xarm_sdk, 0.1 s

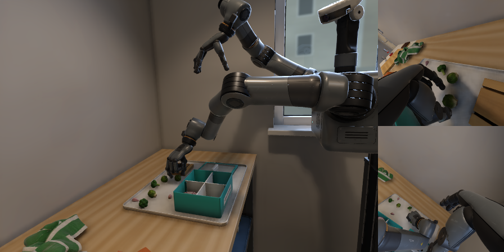R 503 51 477, 0 0 -100, 100 0 0, 96, tips 17 -13 122, 29 106 123, 6 107 125, -18 107 121. L 667 76 40, 0 -1 -100, -53 -85 1, 23, tips 17 -19 123, 26 -74 125, 6 -44 75, -13 -41 67. Base. Camera 271 928 427, 35 -92 -19, -94 -35 -6
right.set_servo_cartesian([503.4, 50.6, 476.9, -180.0, 0.0, 90.0])
right.set_gripper_position(850)
right.move_thumb(16.8, -12.7, 121.9)
right.move_index(29.1, 106.0, 123.5)
right.move_middle(5.6, 107.0, 124.6)
right.move_ring(-18.0, 106.8, 121.1)
left.set_servo_cartesian([667.2, 76.1, 40.1, 179.6, -0.1, -32.1])
left.set_gripper_position(208)
left.move_thumb(16.8, -18.8, 123.3)
left.move_index(26.0, -73.9, 124.6)
left.move_middle(5.6, -43.6, 74.5)
left.move_ring(-13.1, -40.5, 66.6)
base.move(0.0, 0.0, 0.0)

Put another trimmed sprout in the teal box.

right.set_servo_cartesian([503.6, 51.0, 477.2, -180.0, 0.0, 90.0])
left.set_servo_cartesian([667.3, 76.7, 25.4, 179.6, -0.2, -32.2])
left.set_gripper_position(220)
left.move_thumb(16.9, -17.7, 123.3)
left.move_index(25.7, -74.6, 124.6)
left.move_middle(5.6, -43.9, 74.5)
left.move_ring(-13.2, -40.6, 66.4)
base.move(-0.1, 0.0, 0.0)
